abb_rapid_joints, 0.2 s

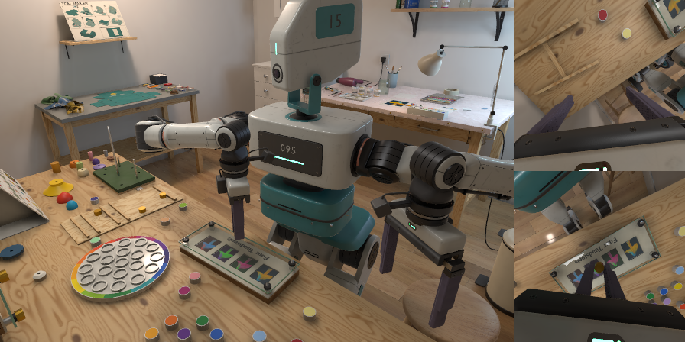R joints 99 18 -79 110 -76 101 -44, 343 -24 92, -1 -1 -100, 67 74 -1, 22. L joints 138 80 -115 114 -72 107 0, 346 394 125, -1 -1 -100, -58 -82 1, 128. Torso joints 197. Base. Camera 907 479 617, -71 -55 -43, -60 80 -3
T_ROB_R: MoveAbsJ [99.3,17.7,-78.8,109.9,-76.4,100.6,-43.8], vmax, fine, tool0;
T_ROB_R: g_MoveTo 21.7;
T_ROB_L: MoveAbsJ [138.0,80.1,-114.8,114.1,-72.5,107.5,-0.1], vmax, fine, tool0;
T_ROB_L: g_MoveTo 128.0;
Set_torso [197.2];
Set_base [0.0,0.0,0.0];

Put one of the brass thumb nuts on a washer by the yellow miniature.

T_ROB_R: MoveAbsJ [99.4,7.7,-78.9,103.9,-77.8,99.8,-49.0], vmax, fine, tool0;
T_ROB_R: g_MoveTo 11.7;
T_ROB_L: MoveAbsJ [138.0,80.1,-114.8,114.1,-72.4,107.4,-0.2], vmax, fine, tool0;
